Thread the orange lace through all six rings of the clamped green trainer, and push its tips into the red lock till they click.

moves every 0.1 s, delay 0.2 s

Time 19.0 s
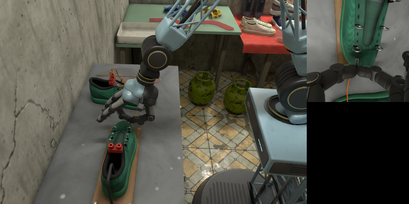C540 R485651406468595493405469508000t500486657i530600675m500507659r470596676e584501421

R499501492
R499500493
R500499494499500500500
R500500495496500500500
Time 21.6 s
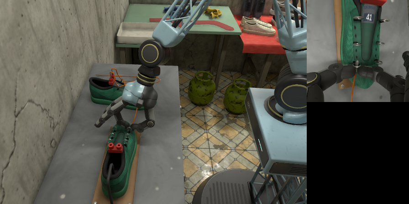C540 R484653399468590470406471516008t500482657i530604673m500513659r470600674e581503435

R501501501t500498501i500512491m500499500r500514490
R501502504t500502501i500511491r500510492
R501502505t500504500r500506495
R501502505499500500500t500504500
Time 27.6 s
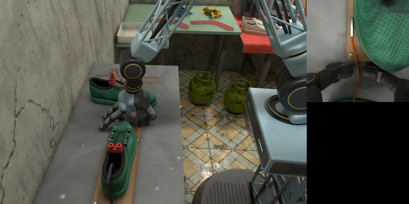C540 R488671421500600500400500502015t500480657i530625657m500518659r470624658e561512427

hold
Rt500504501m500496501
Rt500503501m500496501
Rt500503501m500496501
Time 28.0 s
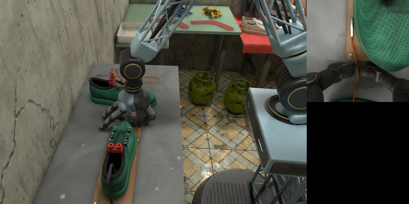C540 R488671421500600500400500502008t500483657i530625657m500514659r470625656e561512427

Rt500503501m500496501
Rt500504500m500496500
Rt500504500m500495500
Rt500504500
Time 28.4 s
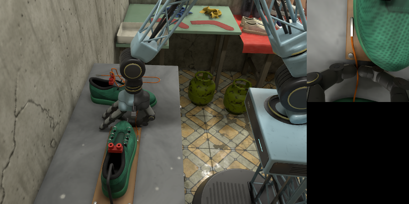C540 R488671421500600500400500502000t500487658i530625657m500509660r470625657e561512427

Rm500495500
Rt500499500i500500501m500499500
Rt500502499i500497503m500496498r500497503
Rt500504498i500493506m500493496r500493506
Rt500505498i500490508m500492496r500493506
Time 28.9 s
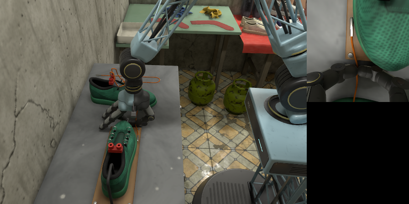C540 R488671421500600500400500502000t500488658i530626656m500508660r470625657e561512427

Ri500491507r500492506
Ri500491507r500492506
R501503500i500492506r500492506
R501497500i500492506r500492506
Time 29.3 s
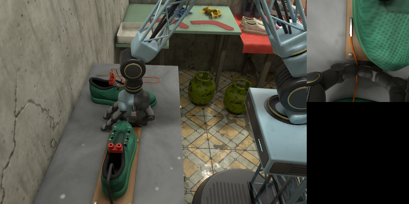C540 R488671421499600500400499502000t500488658i530617663m500508660r470618662e562512427

R502487500r500492505
R504473499500498498500i500495504r500492505
R506460498500496499500r500492505
R509455494500486499500r500492505
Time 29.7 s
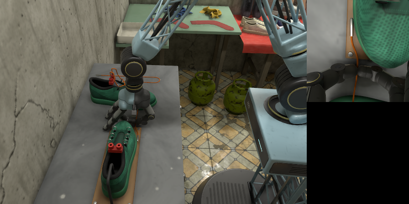C540 R489667421499600500400499501000t500488658i530608670m500508660r470609668e566509427

R512456490500471499500r500492505
R510469492500472499500i500499500r500493503
R505487496500486499500r500496502
Ri500498501r500497501
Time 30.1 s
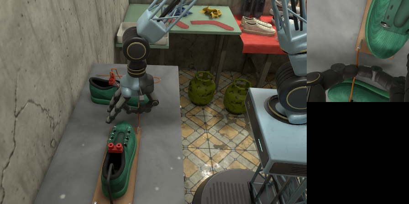C540 R493648418499600500404499473000t500488658i530608670m500508660r470600674e581502426

Ri500495503r500497501
Ri500494503
hold
R500500500i500497501
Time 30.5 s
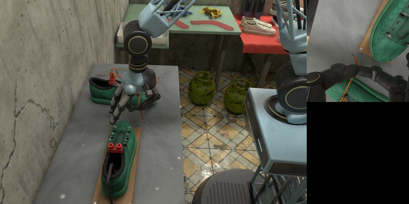C540 R493647418500600500406500466000t500488658i530604672m500508660r470595676e581502426

Ri500496502
Ri500496502
Ri500496502
hold
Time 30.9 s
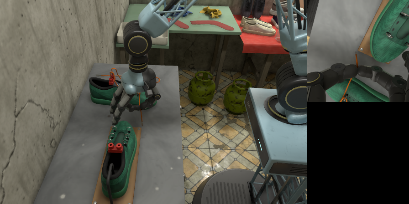C540 R493647418500600500406500467000t500488658i530598675m500508660r470594676e581502426

Ri500498501
hold
Ri500499500
hold
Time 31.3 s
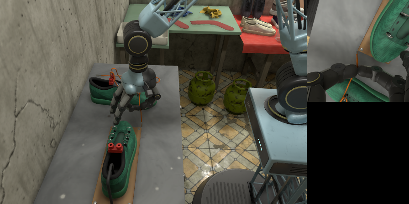C540 R493647418500600500406500467000t500488658i530595676m500508660r470594676e581502426

hold
R508493494500487500500
R517485487500473500500
R525481482500464500500
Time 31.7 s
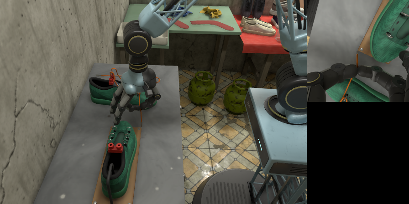C540 R494646417500600500407500464000t500488658i530594676m500508660r470594676e582502426

R529484480500459500500
R530490478500458500500
R533496477500458500500
R533506480500460499500
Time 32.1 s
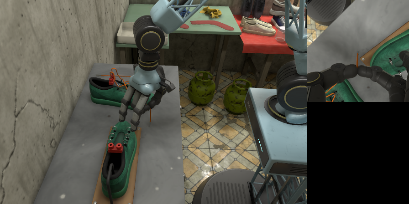C540 R505639409500600500441500420000t500488658i530595676m500508660r470594676e595497422

R530516484499464499500
R517527489499478499500
R504533494498493500500
R489535499495500500500
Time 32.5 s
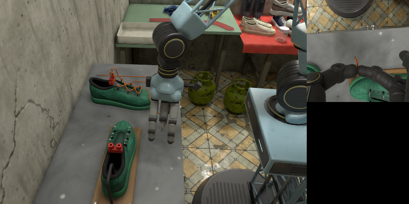C540 R518644401500600500493500400000t500488658i530595676m500508660r470594676e599496421

R479533503492501500500
R475532503491500500500
R476530502492500501500
R481524500
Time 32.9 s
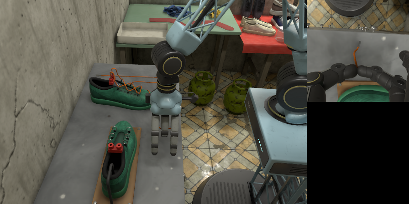C540 R513659401500600492495492400000t500488658i530595676m500508660r470594676e581503429

R486517499
R492509499499500501500
hold
hold
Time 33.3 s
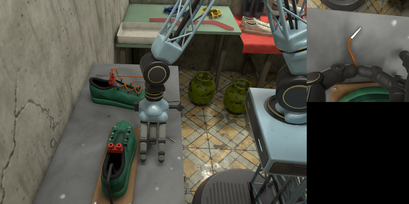C540 R505668400500599486495486401000t500488658i530595676m500508660r470594676e570508434

hold
R499500499
R499500500t500500498i500508496m500498497r500508496
R499500500t500493499i500517491m500508499r500517491
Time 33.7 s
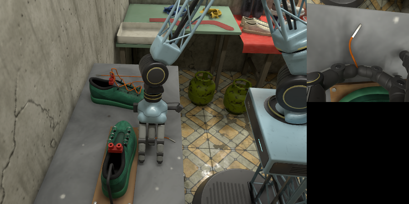C540 R505668400499599486495486401000t500488658i530595676m500508660r470594676e570508434

Rt500487500i500522487m500514500r500526484
Rt500487501i500522485m500515501r500519487
Rt500492501i500515489r500514489
Rm500504500
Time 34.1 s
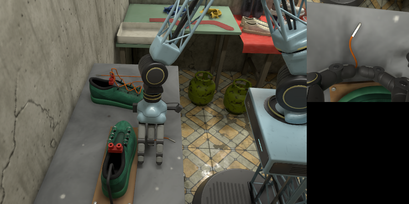C540 R504668400499599486495486401014t500480657i530613666m500517659r470615665e570508434

Rm500501500
Ri500502498
R500498500500501500500
R502492500501504500500
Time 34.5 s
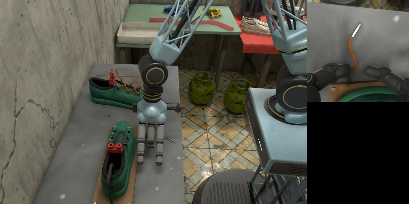C540 R504668400499599486495486401026t500474658i530623659m500524660r470624657e570508434

R506485501502508500500
R516480502504515499500
R526480503506522498500
R531489502507525498500
